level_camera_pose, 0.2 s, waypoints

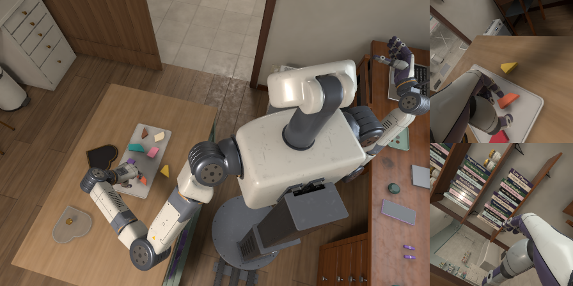R 610 696 722, -69 -9 72, 73 -3 69, 96, tips 15 -12 123, 21 106 124, 4 106 125, -13 107 122, -28 104 102. L -329 1098 362, 0 100 0, -71 0 -70, 22, tips 15 -21 124, 16 -72 125, 6 -44 74, -10 -40 66, -22 -39 59. Base. Camera 1164, 1 90 45, 100 -1 0
R653674431431491572573497569096t500500500i500500500m500500500r500500500l500500500 L418774341500600500429500430022t500500500i500500500m500500500r500500500l500500500 B500500500

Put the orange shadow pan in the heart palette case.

R652674431 L419776343500600500429500430022
